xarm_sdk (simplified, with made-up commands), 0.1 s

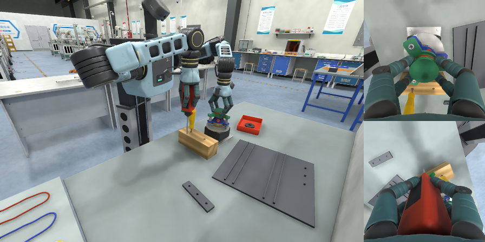R 369 -224 256, 0 1 -100, -65 76 1, 16, tips 19 -15 129, 19 17 130, -19 19 131, -19 -17 130. L 449 -7 158, 0 0 -100, 93 -37 0, 34, tips 19 24 130, 19 -26 131, -19 -26 131, -19 26 131. Base. Camera 610 -782 476, -39 81 -44, 90 44 2
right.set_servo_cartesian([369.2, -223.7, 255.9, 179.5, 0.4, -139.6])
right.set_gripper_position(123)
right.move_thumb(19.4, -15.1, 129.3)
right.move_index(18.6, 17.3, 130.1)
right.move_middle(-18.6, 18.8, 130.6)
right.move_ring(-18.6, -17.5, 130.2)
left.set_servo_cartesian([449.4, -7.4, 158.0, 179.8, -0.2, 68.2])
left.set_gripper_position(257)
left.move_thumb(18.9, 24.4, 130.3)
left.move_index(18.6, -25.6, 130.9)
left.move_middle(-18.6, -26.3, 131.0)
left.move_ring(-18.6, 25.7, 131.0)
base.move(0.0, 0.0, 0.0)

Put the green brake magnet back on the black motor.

right.set_servo_cartesian([368.7, -223.4, 257.2, 179.4, 0.5, -139.6])
right.set_gripper_position(11)
right.move_thumb(17.7, 11.1, 114.2)
right.move_index(19.6, -24.6, 101.1)
right.move_middle(-17.6, -24.3, 100.6)
right.move_ring(-17.6, 24.2, 100.5)
left.set_servo_cartesian([448.8, -7.5, 156.0, 179.8, -0.1, 68.2])
left.set_gripper_position(142)
left.move_thumb(17.7, 1.2, 121.3)
left.move_index(20.6, 11.3, 112.9)
left.move_middle(-16.6, 11.8, 113.0)
left.move_ring(-16.6, -12.2, 112.0)
